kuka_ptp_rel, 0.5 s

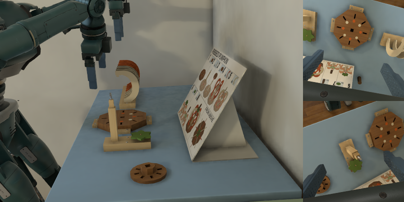R joints 80 64 -64 111 -74 96 -124, 402 -241 253, -5 31 -95, 12 95 30, 110. L joints 109 16 -86 84 -72 101 -109, 452 24 333, 0 0 -100, 0 100 0, 110. Torso joints 404. Base. Camera 558 -1210 455, 0 96 -29, 100 -1 -6

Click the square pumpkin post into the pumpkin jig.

R: PTP_REL {A1 13.63, A2 -9.79, A3 -14.52, A4 -2.56, A5 -3.82, A6 2.29, A7 1.24}
L: PTP_REL {A1 0.01, A2 0.10, A3 -0.46, A4 0.25, A5 0.07, A6 -0.47, A7 0.00}
SET_torso({t1 2.5})
